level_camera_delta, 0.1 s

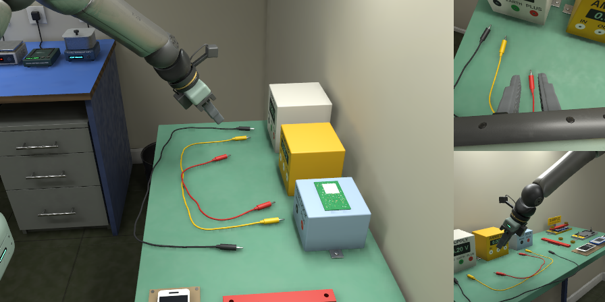R -35 492 940, 49 84 25, 45 0 -89, 23. Base. Camera 624, -1 53 85, 100 1 0

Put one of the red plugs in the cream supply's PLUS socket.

R499546499500500500500
